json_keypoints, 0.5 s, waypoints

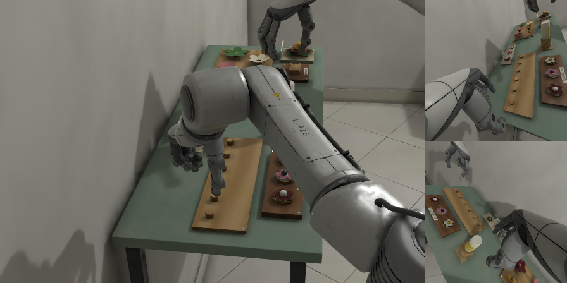R 496 -237 193, 0 0 -100, 92 39 0, 53, tips 13 16 134, 25 86 135, 6 85 136, -11 86 131. L 625 174 126, -9 -7 -99, -62 79 0, 41, tips 12 -11 131, 16 -91 132, 6 -47 80, -11 -43 71. Camera 488 929 645, 14 -85 -51, -99 -13 -5
{"right": {"points": [495.5, -236.9, 313.4, 461.8, -251.3, 193.4, 529.3, -222.8, 193.4], "thumb": [12.9, 16.2, 134.3], "index": [25.1, 85.7, 135.3], "middle": [6.5, 85.5, 135.5], "ring": [-11.2, 86.2, 131.4]}, "left": {"points": [636.2, 182.0, 244.9, 606.4, 198.2, 125.8, 644.3, 149.9, 125.6], "thumb": [12.4, -11.3, 131.0], "index": [16.2, -90.8, 131.6], "middle": [6.2, -46.8, 80.2], "ring": [-10.8, -43.5, 71.3]}}

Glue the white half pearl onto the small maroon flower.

{"done": true}
